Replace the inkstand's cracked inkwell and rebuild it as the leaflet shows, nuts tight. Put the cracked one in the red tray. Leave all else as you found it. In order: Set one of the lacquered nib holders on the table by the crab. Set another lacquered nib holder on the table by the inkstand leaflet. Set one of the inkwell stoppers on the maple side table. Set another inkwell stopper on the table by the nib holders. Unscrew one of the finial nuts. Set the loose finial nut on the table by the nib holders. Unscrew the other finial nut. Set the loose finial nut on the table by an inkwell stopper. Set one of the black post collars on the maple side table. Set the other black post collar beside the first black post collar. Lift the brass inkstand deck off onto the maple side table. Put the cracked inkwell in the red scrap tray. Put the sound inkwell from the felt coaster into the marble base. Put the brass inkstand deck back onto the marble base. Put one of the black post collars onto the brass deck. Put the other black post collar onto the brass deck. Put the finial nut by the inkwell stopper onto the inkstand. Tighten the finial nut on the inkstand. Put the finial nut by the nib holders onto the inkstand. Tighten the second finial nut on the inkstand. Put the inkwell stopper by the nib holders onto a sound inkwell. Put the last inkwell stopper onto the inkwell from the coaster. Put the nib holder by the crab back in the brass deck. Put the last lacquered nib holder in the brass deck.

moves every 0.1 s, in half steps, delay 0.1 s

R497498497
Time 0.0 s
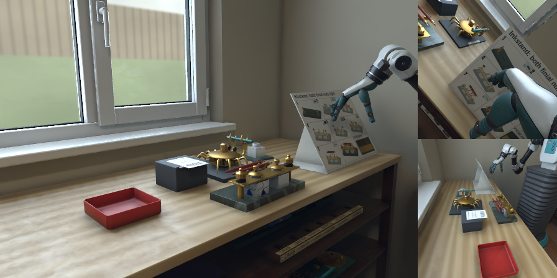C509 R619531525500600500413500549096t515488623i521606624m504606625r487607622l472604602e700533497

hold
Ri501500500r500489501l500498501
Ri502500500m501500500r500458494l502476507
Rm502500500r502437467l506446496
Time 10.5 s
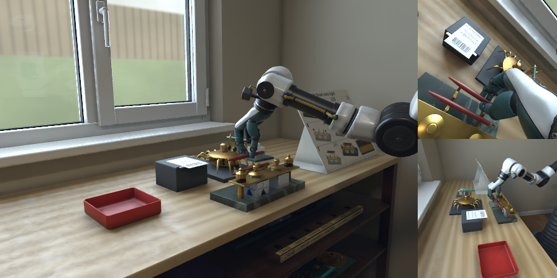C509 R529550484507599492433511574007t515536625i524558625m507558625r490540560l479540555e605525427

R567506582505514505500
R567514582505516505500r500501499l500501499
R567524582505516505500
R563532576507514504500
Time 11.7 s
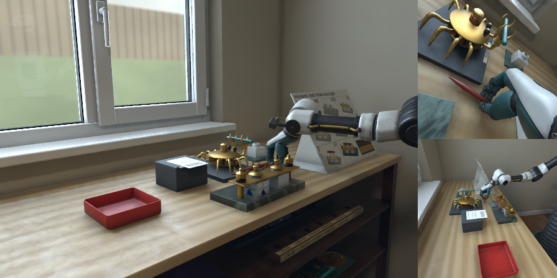C509 R555573518500600499451500587007t516536625i524558625m507558625r490541558l478541553e624523439

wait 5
R501494498
hold
hold
hold
Rt500504499i500498499m500498499
Rt499500500i500499500m500499500
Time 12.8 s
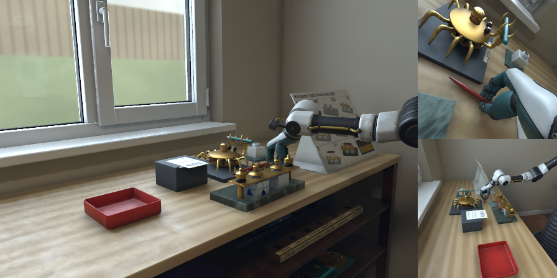C509 R555573518500600500452500587007t516536625i524558625m507558625r490541558l478541553e624523439

R501496498t500498500i500502500m500502500
Rt500496500i500505500m500504500
Rt500496500i500505500m500505500
Rt500496500i500503500r500500502l500499501
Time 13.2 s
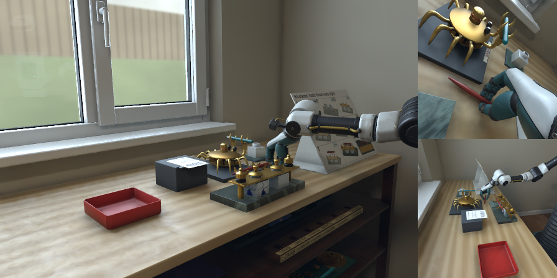C509 R555573518500600500452500587011t515534625i524560625m507560625r490541558l478541553e624523439

Rr500499504l500499504
Rt500500499i500499500r500500504
R501484498t500502500i500498500m499498500r500500504l500500503
R501464498t500502500r500501503
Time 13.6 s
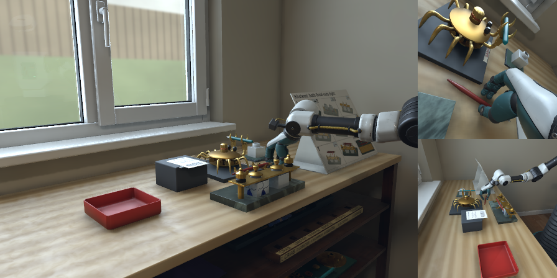C509 R555573518500600500452500587018t515530625i524563625m507563626r490541561l478540556e624523439

R497440490499498498500r500500502l501500502
R490422478498494499500r500500502
R479418458497490497500
R468426440495488497500r500499501l500499501
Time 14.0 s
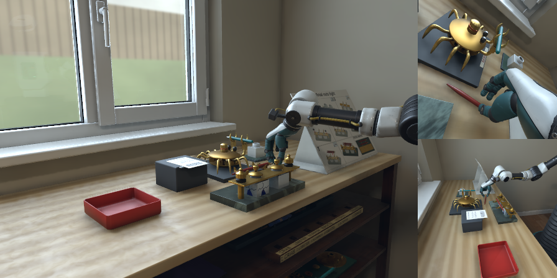C509 R554563517500600499450501587014t515532625i524561625m506561626r490541565l478540558e626522441

R459440424495486495500r500499501
R453450415495486495500
R452462411495486495500
R449470408493486496500
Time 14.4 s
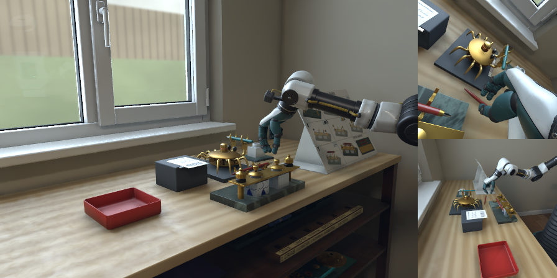C509 R547551503503600497443505582014t515532625i524561625m506561626r490540566l478539559e623523439

R449478408493486496500
R449486408495486497500
R453498415495486497500
R463514429495488497500
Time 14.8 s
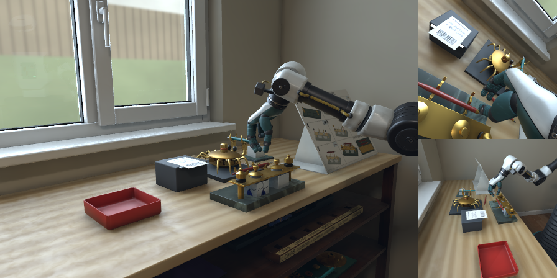C509 R537547485506600493435509576014t515532625i524561625m506561626r490540566l478539559e613527431

R475516453
R490510476498496499500
hold
R502496499500500500500
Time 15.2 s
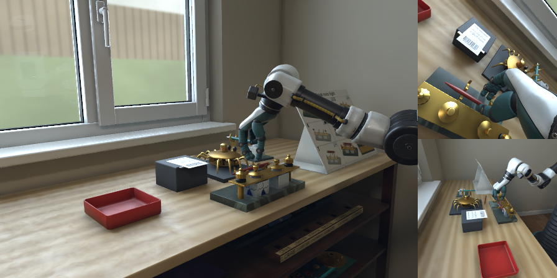C509 R531550475508599491431512572014t515532625i524561625m506561626r490540566l478539559e608529423

hold
hold
R501514498
R499530498
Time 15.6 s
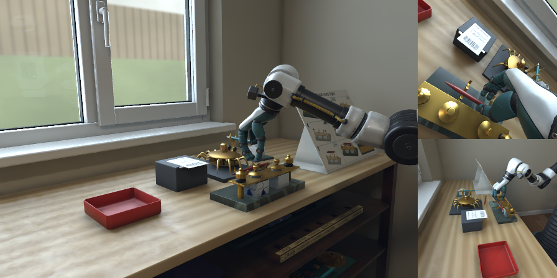C509 R531550475508599491431512572014t515532625i524561625m506561626r490540566l478539559e608529424

R501538498
R499530498
R501518498
hold
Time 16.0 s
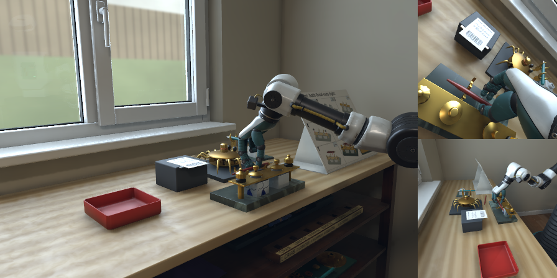C509 R531557475509599491431512572014t515532625i524561625m506561626r490540566l478539559e609531422

hold
Rt500505500i500495500m500494500
hold
Rt500501500i500494500m500494500
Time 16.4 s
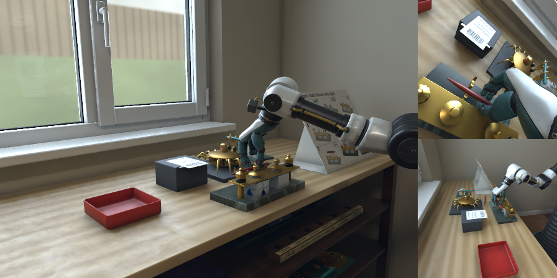C509 R531558475508599491431512572012t515533625i524560626m506560626r490540566l478539559e609531422

Rm500499499
Rt500507498i499498499m500497498r500500499
Rt501512497i499497499m500496498r500500497l501501497
R501492498
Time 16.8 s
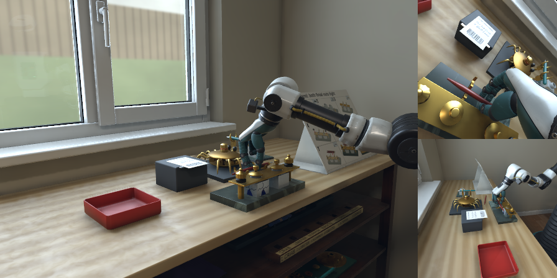C509 R531558475508599491431512572008t515534625i524556626m506557626r490540566l478539559e609531422

R501476498t501510497i499497498r500500497
R502456499500502500500t500509497i499496498m500495498r500500497l500500498
R507436502502506501500l500500498
R519428508502512501500r500500497l500501498
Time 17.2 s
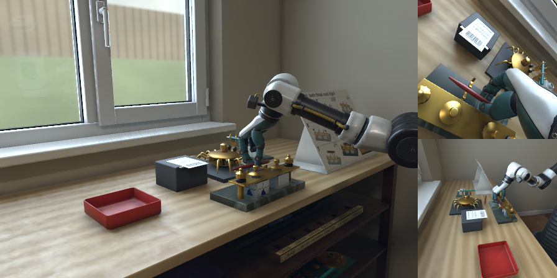C509 R531554475508599491432512572006t515536625i524558625m506557626r490540562l479540556e608530423

R545438523502516501500
R572456539502518501500r500501498l500501498
R592478552504520501500
R597490555505520503500
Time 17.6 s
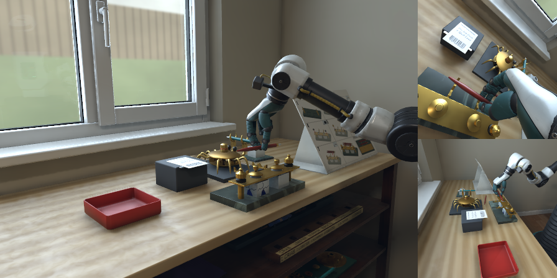C509 R539543480506599492439510579006t515536625i524557625m507557626r490540559l478541554e614528429

R599502555505520503500r500501499
R599506553504520501500
R594512552502520501500
R595518554502520501500
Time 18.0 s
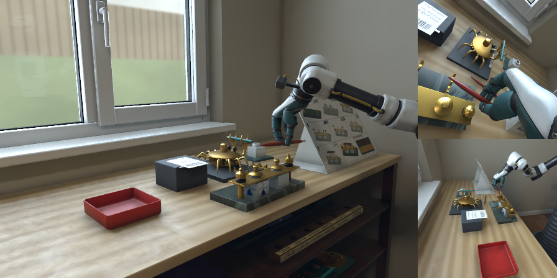C509 R558544491504600495450506586006t515536625i524557625m507557626r490541558l478541553e638522442

R589528549503520503500
R580540543505518503500
R562562533505520503500
R546582525504520501500
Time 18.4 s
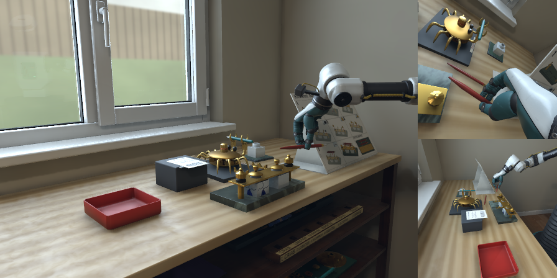C509 R575550501502600497462503592006t515536625i524557625m507557626r490542558l478541553e662500454

R526592512502518501500
R511586503504516501500
R501566498
R499544496
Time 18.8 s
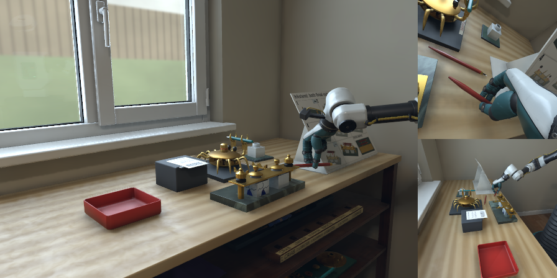C509 R582567505500600499474501597006t515536625i524557625m507557626r490542558l478541553e662513446

R499518498
R499506498500502500500
hold
hold
